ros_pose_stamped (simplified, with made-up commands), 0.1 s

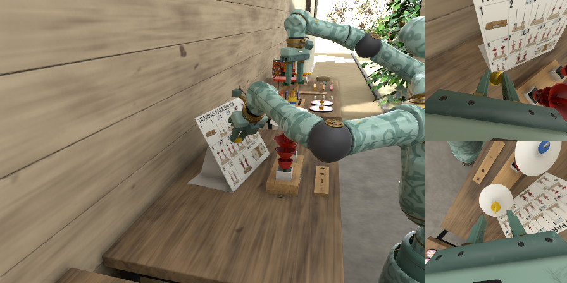R 576 10 1125, 0 0 -100, 32 95 0, 46. L 611 341 975, 58 -25 -78, -42 -91 -2, 25. Base. Camera -12 1258 1344, 59 -74 -33, -79 -62 -2
right_pose: {position: {x: 0.5763, y: 0.0095, z: 1.1249}, orientation: {x: -0.160, y: -0.987, z: 0.002, w: 0.002}}
right_gripper: {position: 0.0460}
left_pose: {position: {x: 0.6105, y: 0.3405, z: 0.9751}, orientation: {x: 0.920, y: -0.206, z: 0.328, w: 0.061}}
left_gripper: {position: 0.0255}
base: {forward: 0.0000, left: 0.0000, turn_left: 0.000}

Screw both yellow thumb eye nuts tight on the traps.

right_pose: {position: {x: 0.5766, y: 0.0097, z: 1.1245}, orientation: {x: -0.160, y: -0.987, z: 0.002, w: 0.001}}
left_pose: {position: {x: 0.5701, y: 0.3056, z: 1.0142}, orientation: {x: 0.894, y: -0.281, z: 0.335, w: 0.100}}
left_gripper: {position: 0.0229}
base: {forward: 0.0000, left: 0.0001, turn_left: 0.000}
